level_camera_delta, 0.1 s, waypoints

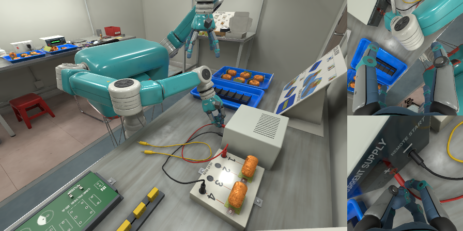R 185 433 543, 42 85 -31, -69 52 50, 0, tips 0 16 97, 7 0 121, 0 -15 75, -8 0 121. L 104 174 678, 0 100 0, -69 0 -72, 126, tips 0 73 123, 73 0 123, 0 -73 123, -73 0 123. Base. Camera 469, -1 58 82, 100 2 0

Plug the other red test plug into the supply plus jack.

R515499489500501500500t500507488i488499492m500498504r513501493 L500500500 B500500500
